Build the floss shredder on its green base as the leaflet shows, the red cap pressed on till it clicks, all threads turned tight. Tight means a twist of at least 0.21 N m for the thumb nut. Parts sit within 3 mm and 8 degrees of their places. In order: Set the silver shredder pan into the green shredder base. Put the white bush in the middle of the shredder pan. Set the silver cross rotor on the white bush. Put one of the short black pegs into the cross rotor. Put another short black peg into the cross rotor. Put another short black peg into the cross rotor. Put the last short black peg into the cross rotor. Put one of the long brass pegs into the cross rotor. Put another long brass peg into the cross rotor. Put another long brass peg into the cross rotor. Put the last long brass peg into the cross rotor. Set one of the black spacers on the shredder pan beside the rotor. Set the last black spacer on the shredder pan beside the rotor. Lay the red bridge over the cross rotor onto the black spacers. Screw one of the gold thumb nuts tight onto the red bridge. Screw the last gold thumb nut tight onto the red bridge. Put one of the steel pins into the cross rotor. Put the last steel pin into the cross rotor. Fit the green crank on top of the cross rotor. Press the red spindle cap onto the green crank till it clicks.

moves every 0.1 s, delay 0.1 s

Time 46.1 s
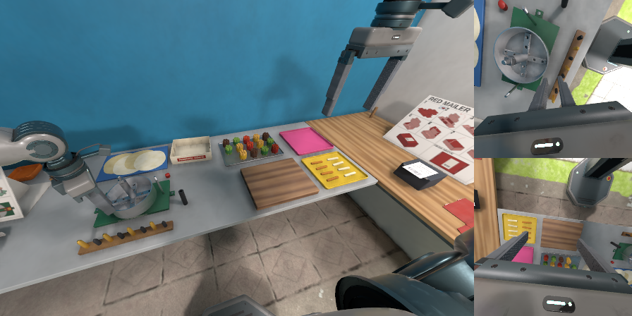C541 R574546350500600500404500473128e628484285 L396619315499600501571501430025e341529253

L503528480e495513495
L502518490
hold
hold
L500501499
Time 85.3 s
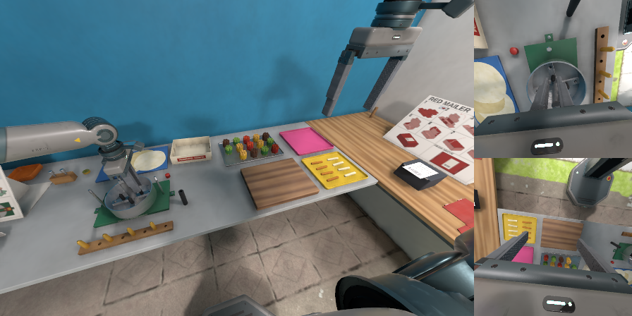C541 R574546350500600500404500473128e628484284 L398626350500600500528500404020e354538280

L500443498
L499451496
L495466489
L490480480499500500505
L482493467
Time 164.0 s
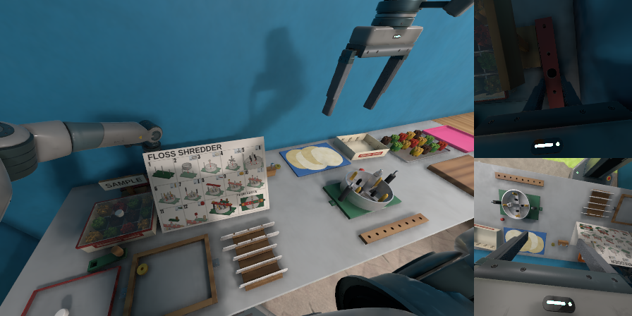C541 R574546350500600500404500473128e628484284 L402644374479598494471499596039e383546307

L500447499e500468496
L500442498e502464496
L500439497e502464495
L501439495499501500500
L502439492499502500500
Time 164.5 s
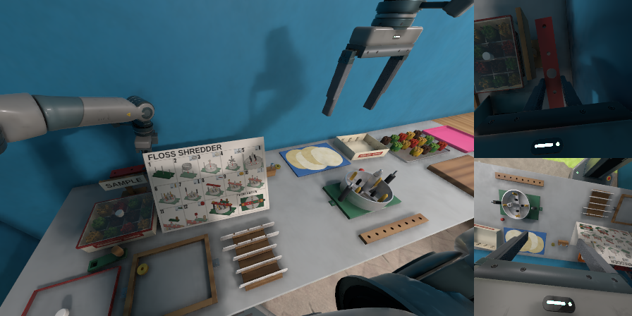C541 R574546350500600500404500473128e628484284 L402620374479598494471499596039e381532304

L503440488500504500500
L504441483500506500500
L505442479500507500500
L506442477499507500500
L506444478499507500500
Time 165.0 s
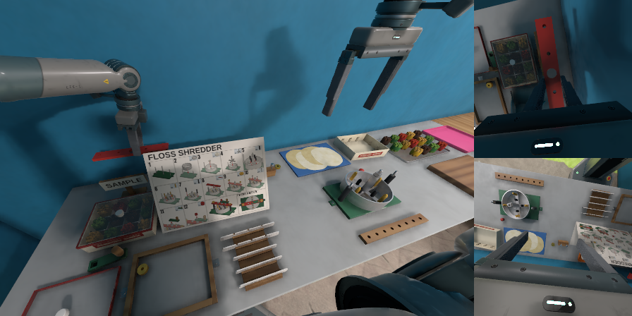C541 R574546350500600500404500473128e628484284 L404592368479598496479499598039e379517297

L505451481499507500500
L504459483500506500500
L503471487500504500500
L502482491
L500492495
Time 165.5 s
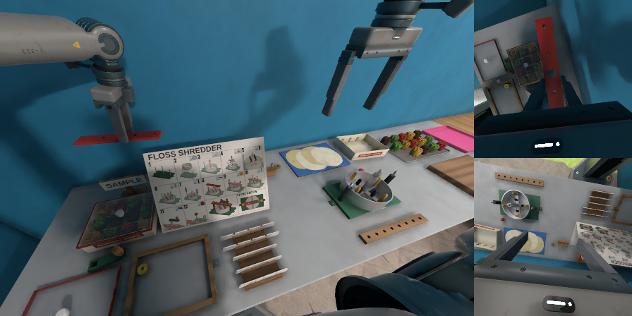C541 R574546350500600500404500473128e628484285 L406572360478598498488500599039e377505289

hold
hold
L500500499
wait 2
B500498500
B499494500
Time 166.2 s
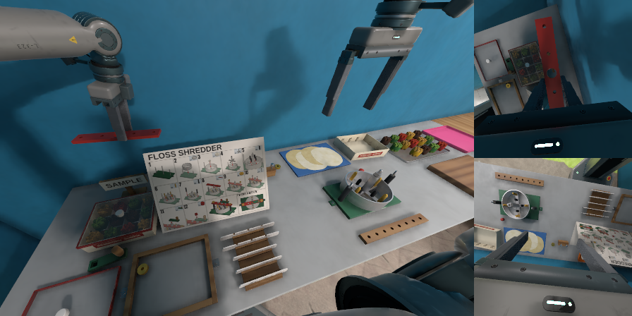C541 R574546350500600500404500473128e628484284 L406572360479598498488500599039e377505289

B497488500
B496481500
B495473500
B494467500
B492462500
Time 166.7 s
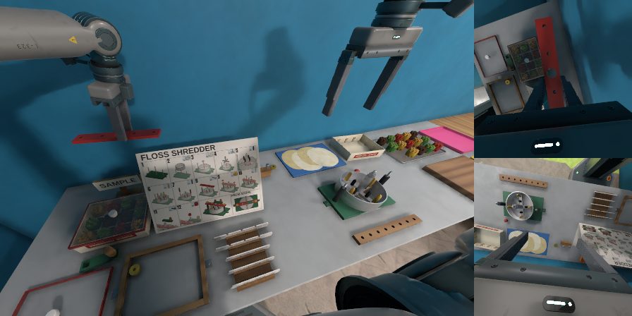C541 R574546350500600500404500473128e629484285 L407572360479598498488500599039e377505289

B491457500
B490452501
B490447501
L501500499 B489442500
B488439500
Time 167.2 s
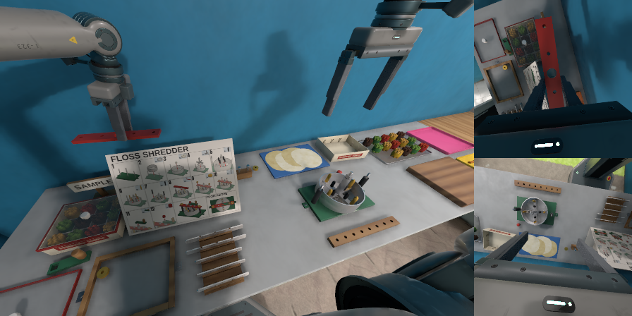C541 R574546350500600500404500473128e629484285 L407572360479598498488500599039e377505289

B487436500
B487434500
B487432501
B486430501
B486429500
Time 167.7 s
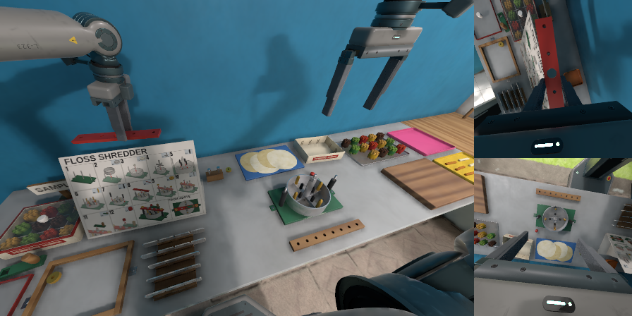C541 R574546350500600500404500473128e628484285 L406572360479598498488500599039e377505289

B486430500
B487431500
B487432500
B487434500
B487437501
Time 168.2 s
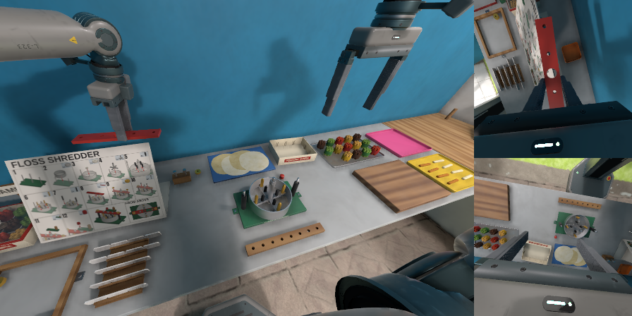C541 R574546350500600500404500473128e632484285 L406572360478598498488500599039e380505289

B488440501
B489444500
B490448500
B491453500
B491457501
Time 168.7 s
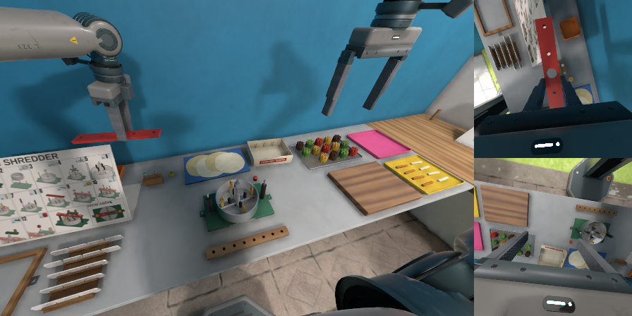C541 R574546351500600500404500473128e629485285 L407572360478598498488500599039e377505289

B493463500
B494469500
B495476500
B496483500
B498489500
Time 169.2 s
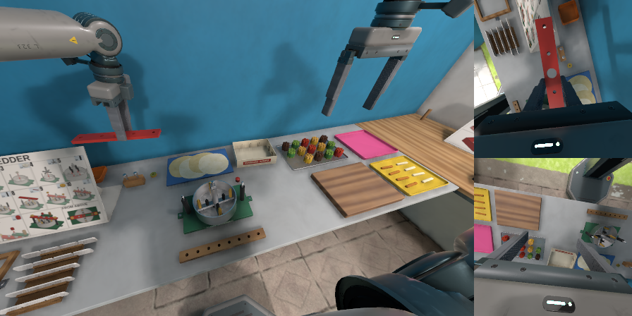C541 R574546350499600500404499473128e627484285 L406571360478598498488500599039e375505289

hold
hold
hold
hold
hold
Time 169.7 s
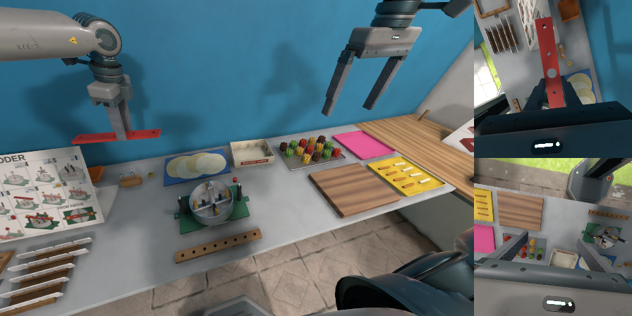C541 R574546350500600500404500473128e628484284 L406572360479598498488500599039e377505288

hold
hold
hold
hold
L501501498500502500500
L503502498500505500500
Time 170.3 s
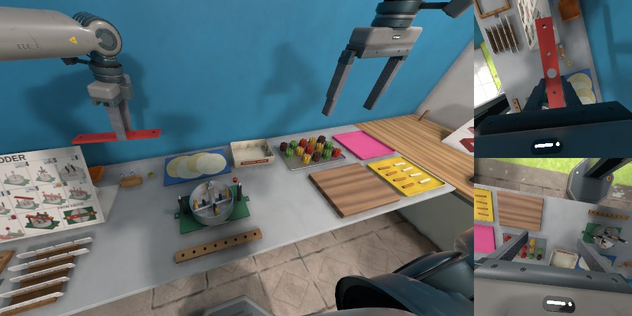C541 R574546350500600500404500473128e628484284 L406572360478598498488500599039e377505289

L506504497500510500500
L508505497500515500500
L511506497500519500500
L512507497500521500500
L513508496500522500500
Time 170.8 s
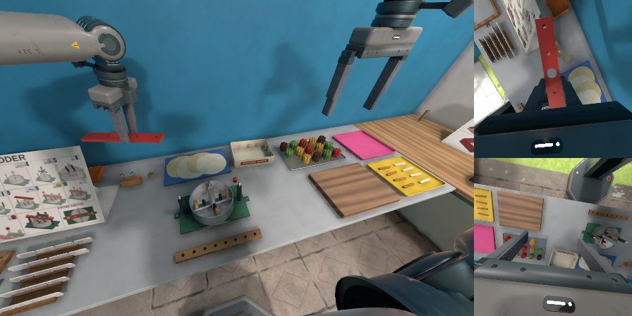C541 R574546350500600500404500473128e628484284 L410574360478598502509500600039e376505288

L514508496500522500500
L514508496500522500500
L514508496500523500500
L514508496500523499500
L514508496500523499500
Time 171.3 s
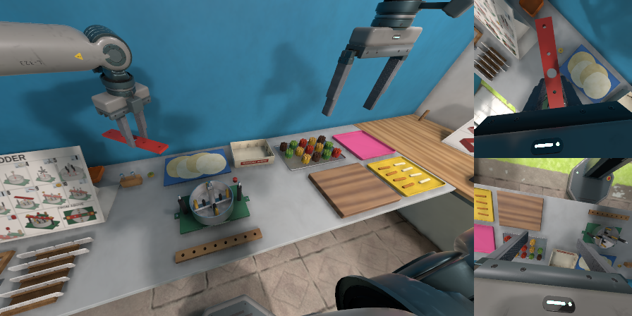C541 R574546350500600500404500473128e628484284 L416577358480598509543500590039e374508288

L514508496500522500500
L513508496501522500500
L514508496500523500500e497504500
L514508496500523500500
L514508496500523500500
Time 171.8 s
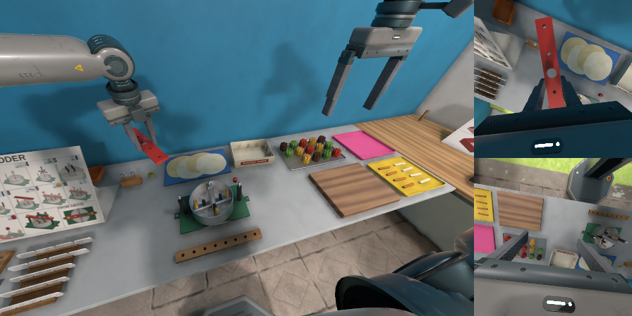C541 R574546350500600500404500473128e628484284 L423581357486598516575500567039e371511288

L514508496500522500500
L514508496500522500500
L514508495500522500500
L515508495501523499500
L514508495501523499500
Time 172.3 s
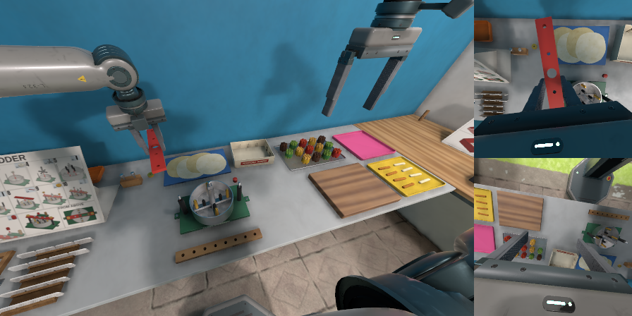C541 R574546350500600500404500473128e628484284 L430585356492598520593500536039e370514288

L514508495500523500500
L515508495500522500500
L515508496500522500500e500506503
L515507496500522500500e499506502
L515508495500523500500e500507503
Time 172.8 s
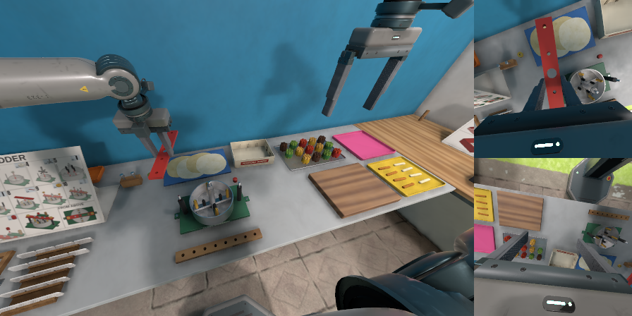C541 R574546350500600500404500473128e628484284 L436588354499598522600500505039e369518289

L515508494500523500500e499509503
L514508494500523500500e500509504
L514508495500522500500e500509504
L514508495501522499500
L515508494501523499500
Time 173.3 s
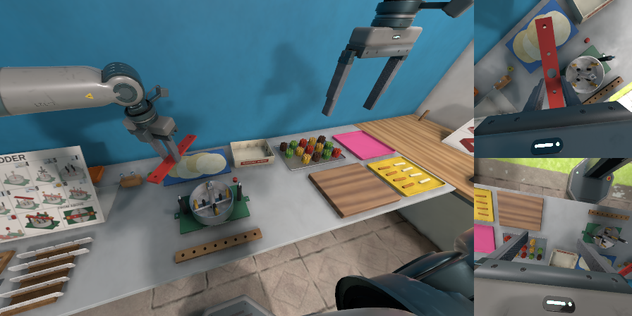C541 R574546350500600500404500473128e628484284 L443591353506598520595500469039e369521290

L514508494500523500500
L514508494500523500500
L514508495500522500500
L514508495500522500500
L514508494500522500500
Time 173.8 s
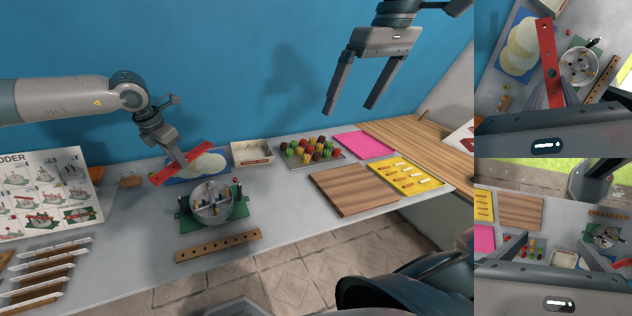C541 R574546350500600500404500473128e628484284 L449595351514598517578500437039e369526292

L514508494500523500500
L514507494501523499500e506506507
L514508494501523499500e506507507
L514508494500522500500
L513508494500521500500
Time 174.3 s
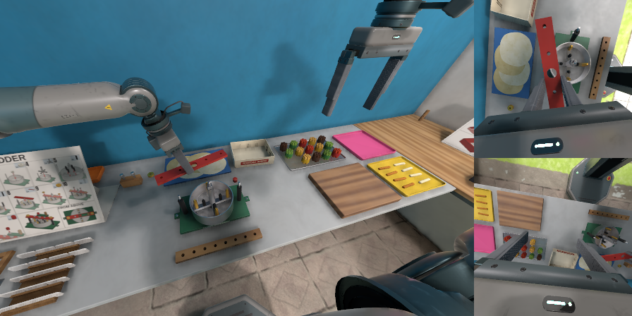C541 R574546350500600500404500473128e628484284 L456599348519598511551500414039e371530295

L511506494500519500500
L509506495500515499500
L506504496500510500500
L503502498501506500500
L501500498
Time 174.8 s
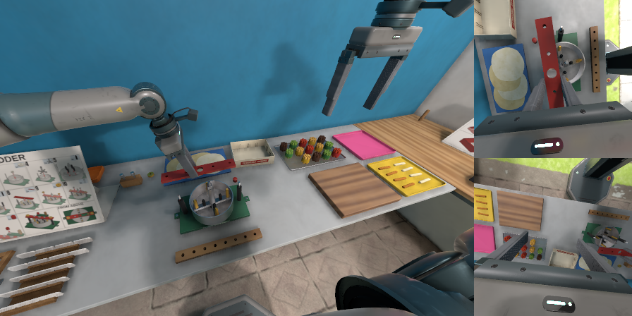C541 R574546350500600500404500473128e628484284 L461601347521598506528500404039e373533299

hold
hold
hold
hold
hold
L499500499
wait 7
L504500494
L509500488
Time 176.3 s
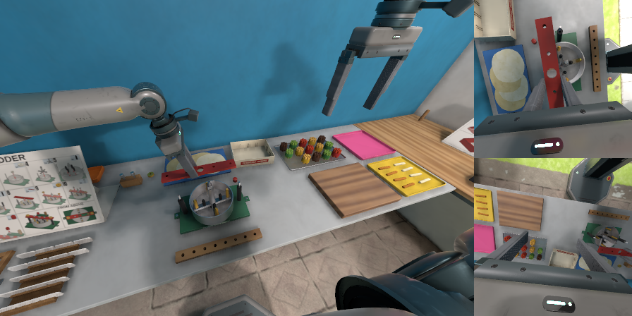C541 R574546350500600500404500473128e628484284 L461601347521598506527500404039e374533299

L516500481500501500500
L520500476
L518503479499501499500
L513508485499501499500
L506515492
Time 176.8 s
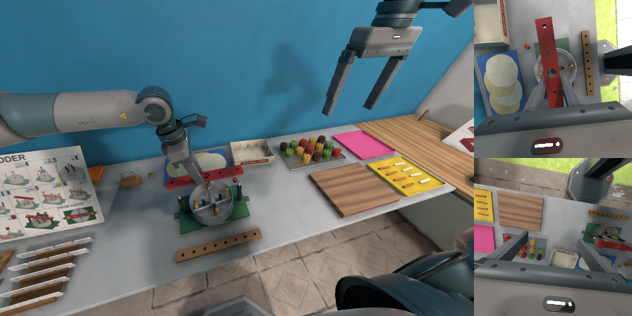C541 R574546350500600500404500473128e628484284 L468602339521598506526500403039e376532300

L501519496
L499519498
L499516499
L499512499
L500509499e501501501
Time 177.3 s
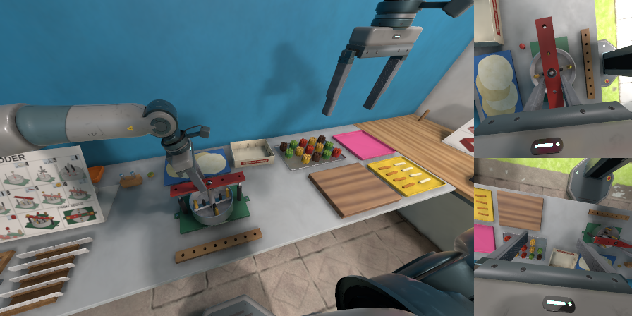C541 R574546350500600500404500473128e628484284 L469609338521598505525499403039e376537301

hold
L499502499
hold
hold
L500504498
L500508498
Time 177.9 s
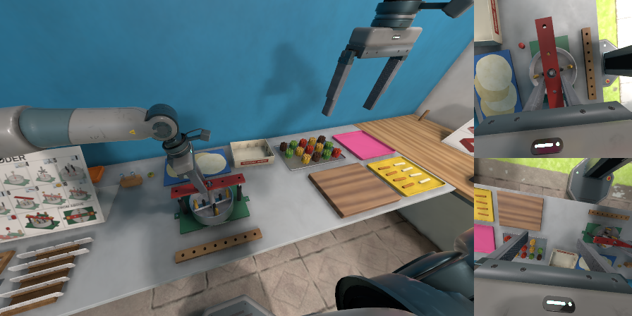C541 R574546350500600500404500473128e628484284 L469611338521598505525500403039e376538302

L500510498
L499508499
hold
hold
hold
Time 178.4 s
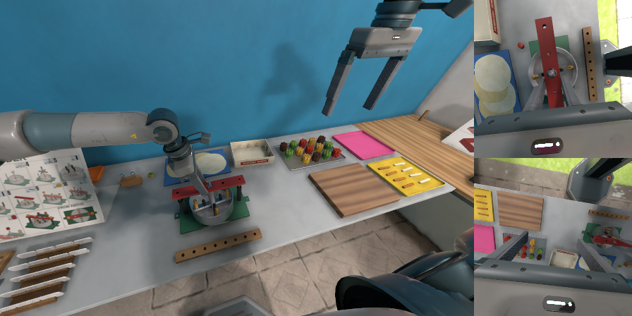C541 R574546350500600500404500473128e628484285 L469613338522597506525500403039e376539302

L499502499
L499501499
L498501500
L497501501
L499501501
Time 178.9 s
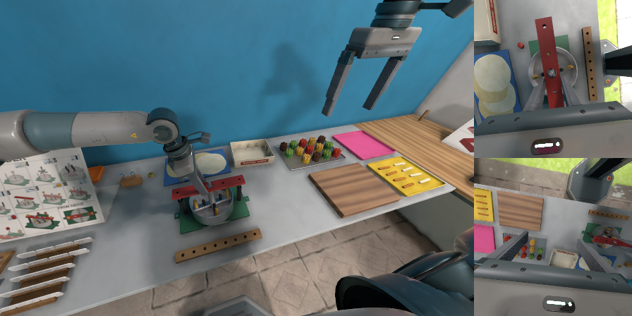C541 R574546350500600500404500473128e628484285 L469613338522598505525499403039e376539302

L502500500
L503500498
L502500496
L499500495
L497500496
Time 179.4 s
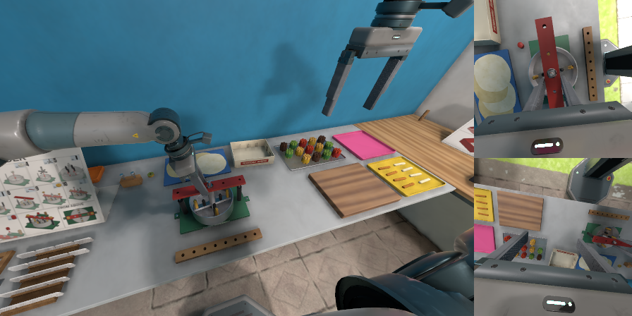C541 R574546350500600500404500473128e628484284 L469613338521598505525500403039e377539302

L496500498
L496500499
L498500501
L499500502
L501500501
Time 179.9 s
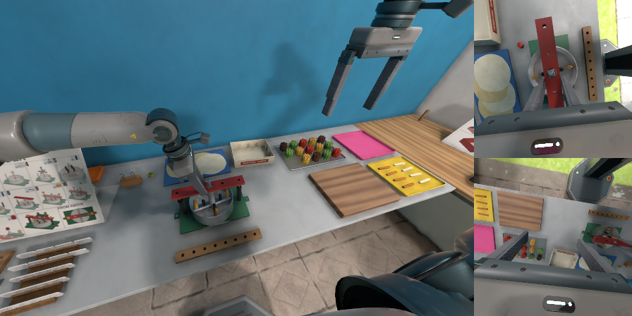C541 R574546350500600500404500473128e628484284 L468613338522597505525499403039e376539302

L502500499
L502500497
L500500496
hold
L497500498
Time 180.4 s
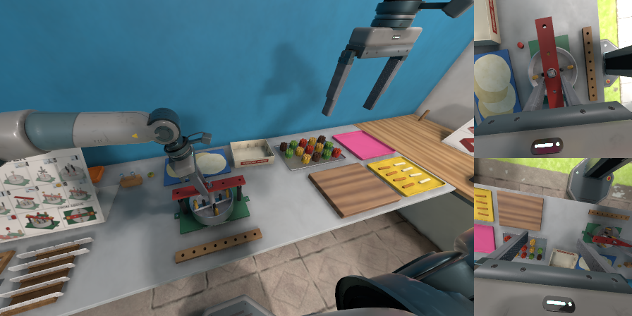C541 R574546350500600500404500473128e628484284 L469613338521598505525500403039e376539302

hold
L498501499
L499502499
L500504499
hold
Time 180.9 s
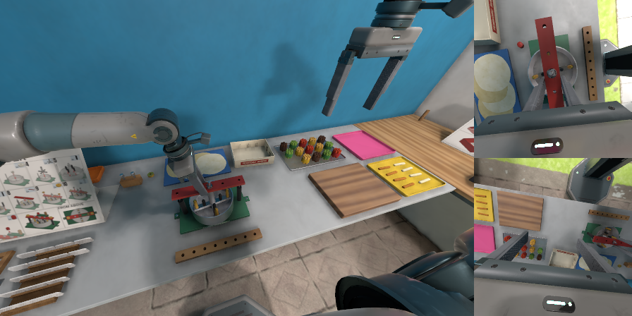C541 R574546350500600500404500473128e628484284 L469614338521598505525500403039e376540302

hold
hold
L499503499
L499505499
L499505499
L500504499
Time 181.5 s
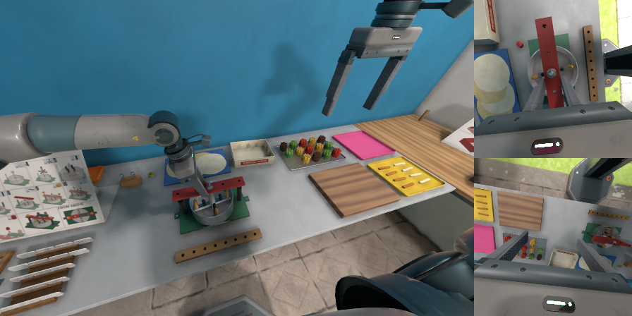C541 R574546350500600500404500473128e628484284 L469615338521598505525499403039e376540302

hold
hold
hold
L499504498
L499508498
L499510499
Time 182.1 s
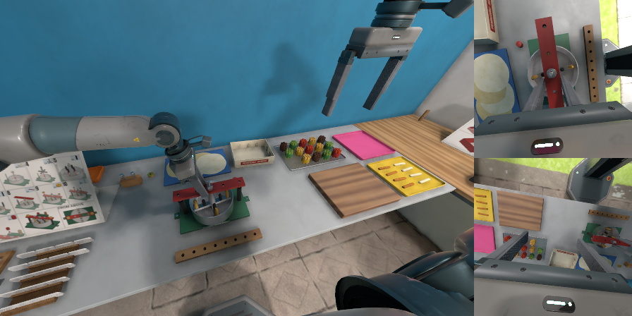C541 R574546350500600500404500473128e628484284 L469617338521598505525499403039e376542302

L499508499
L499505500
L498502500
L498501499
L498501498500499500500
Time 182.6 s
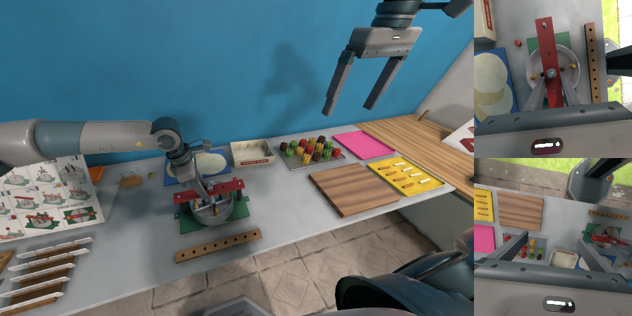C541 R574546350500600500404500473128e628484284 L469619338521598505525499403039e376543302

L499501496500500500500
L500501496
L501501497500501500500
L502501499
L501501500500500500500
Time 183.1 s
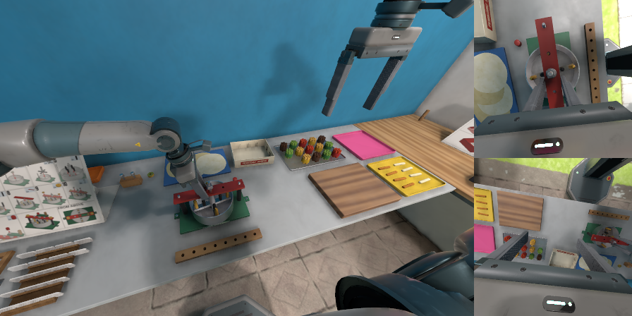C541 R574546350500600500404500473128e628484284 L469619338521598505526500403039e376543302

L500501501500499500500
L498500500
L497500499500501500500
L497500498
L499500497
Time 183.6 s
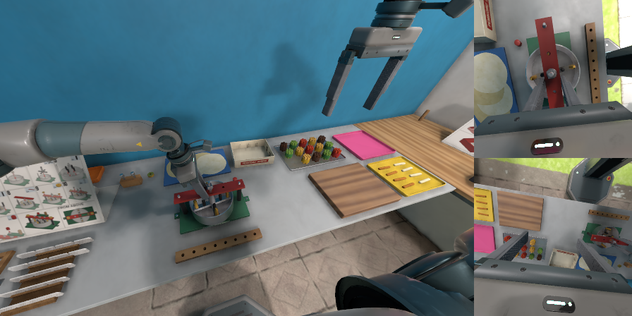C541 R574546350500600500404500473128e628484284 L469620338521598505526499403039e376543303

L499500497501500500500
L500500498501499500500
L500502499
L500503499
L499503499
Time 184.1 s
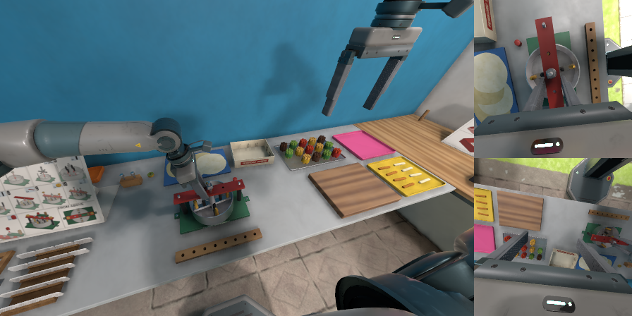C541 R574546350500600500404500473128e628484284 L469620338521598506526500403039e376543302

L499502499
hold
hold
hold
L500502499
L500504499
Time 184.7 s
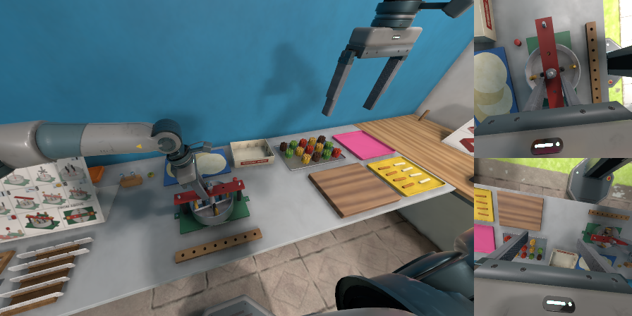C541 R574546350500600500404500473128e628484284 L469621338521598506526500403039e376544302

L500504499
L499503499
hold
hold
hold
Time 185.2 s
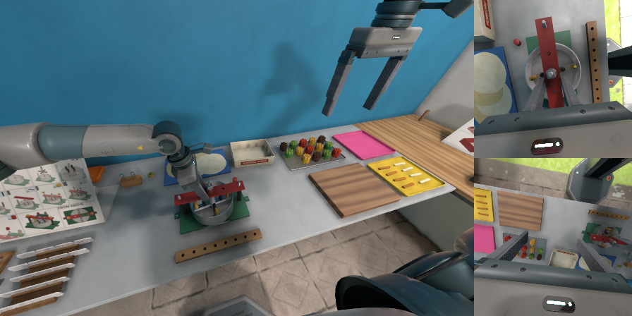C541 R574546350500600500404500473128e628484284 L469622338521598506526500403039e376545303

hold
hold
L500501498500500500515
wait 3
L499497499
L499490499
L499477499e500483498
